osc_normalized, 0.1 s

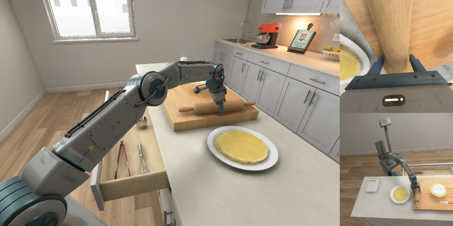R 845 -145 1002, 40 -10 -91, 73 64 25, 73. Camera 40 -340 1422, 74 45 -50, 52 -86 0

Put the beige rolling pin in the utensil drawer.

[0.003, 0.000, -0.002, 0.000, 0.000, 0.000, -0.33]
